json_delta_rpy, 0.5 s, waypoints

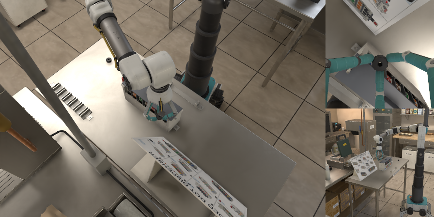R 569 -1 146, 0 0 -100, 0 -100 0, 22, tips 0 -17 199, 16 10 199, -14 8 199. Base. Camera 964 184 998, -44 -19 -88, -42 91 1

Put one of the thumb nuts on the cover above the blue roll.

{"arm": {"position": {"x": -23.8, "y": 18.6, "z": 5.8}, "rotation": {"roll": 0.1, "pitch": 0.0, "yaw": 57.3}, "grip": 0.04, "thumb": {"thumb_x": 0.0, "thumb_y": 8.0, "thumb_z": -2.3}, "index": {"index_x": -9.3, "index_y": -6.6, "index_z": -3.0}, "middle": {"middle_x": 9.3, "middle_y": -5.3, "middle_z": -3.3}}, "base": {"forward": -0.1, "left": 0.0, "turn_left": 0.0}}
